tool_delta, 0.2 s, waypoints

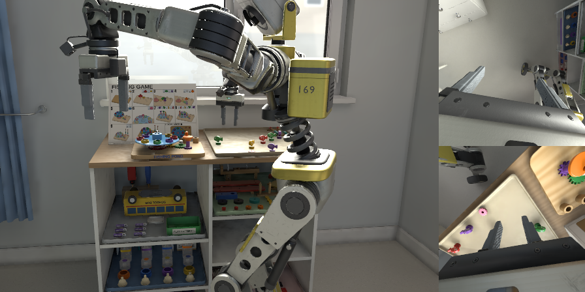R 46 305 1621, -1 100 0, -95 -1 31, 42. L -249 136 865, 0 100 0, 37 0 93, 110. Base. Camera 1197, 0 24 97, 100 -1 0

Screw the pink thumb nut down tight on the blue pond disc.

R478439527501500469500 L499499500500500500500 B499500500
